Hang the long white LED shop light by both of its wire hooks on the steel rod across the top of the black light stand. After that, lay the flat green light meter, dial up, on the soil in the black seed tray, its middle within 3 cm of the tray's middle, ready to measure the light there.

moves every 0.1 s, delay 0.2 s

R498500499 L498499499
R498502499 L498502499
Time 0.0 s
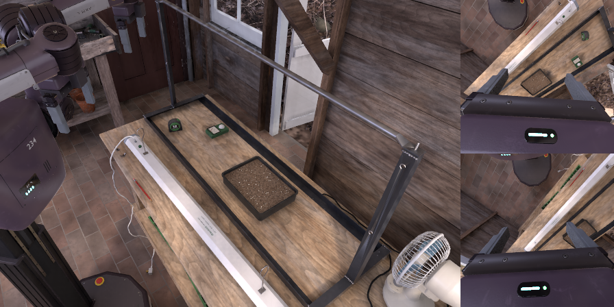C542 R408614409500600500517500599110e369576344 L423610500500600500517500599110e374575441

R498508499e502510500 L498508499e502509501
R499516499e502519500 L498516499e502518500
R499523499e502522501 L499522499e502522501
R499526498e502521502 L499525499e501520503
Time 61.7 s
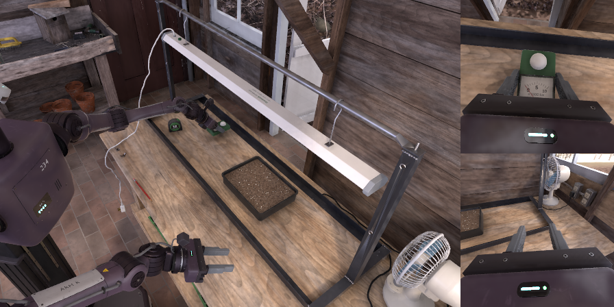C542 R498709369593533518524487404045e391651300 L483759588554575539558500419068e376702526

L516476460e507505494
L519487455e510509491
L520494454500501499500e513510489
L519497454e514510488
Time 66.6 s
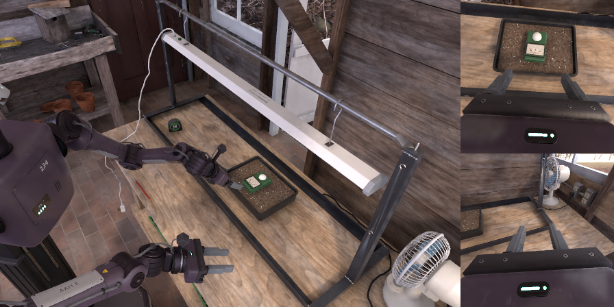C542 R498709369593533518524487404045e391651300 L500732469555574538557500418095e398722490

hold
hold
hold
hold
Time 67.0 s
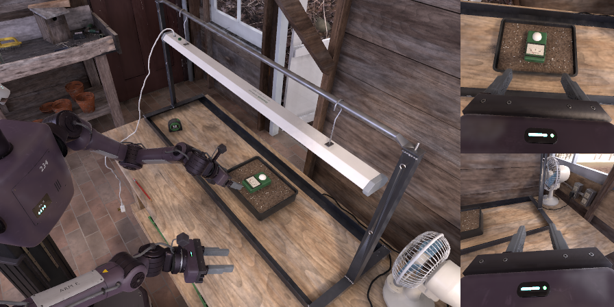C542 R498709369593533518524487404045e391651300 L500732469555574538557500418095e398722490

hold
hold
hold
hold
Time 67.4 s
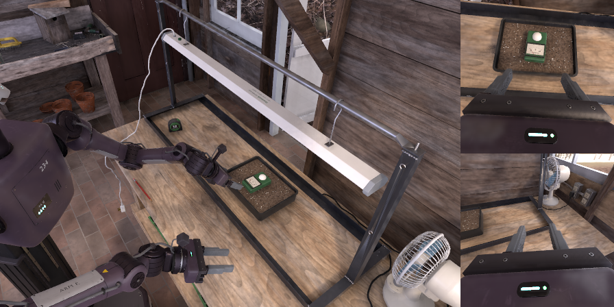C542 R498709369593532518524487404045e391651300 L500732469555574538557500418095e398722490

done
